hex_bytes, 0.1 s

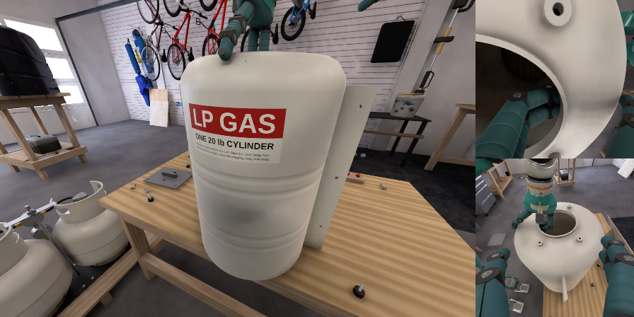R 199 -140 316, -78 53 34, 42 3 91, 126, tips 0 -75 146, 12 74 147, -12 74 147. L 22 -8 335, -8 98 -17, -41 -19 -89, 64, tips 0 96 132, 12 15 124, -12 15 124. Base. Head 36 26. Camera 1074, 0 44 90, 100 0 0

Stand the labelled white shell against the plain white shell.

8008008008008008000008008008008008008008008008008018067DE80080080085A800800800800800800800800800800800800800800
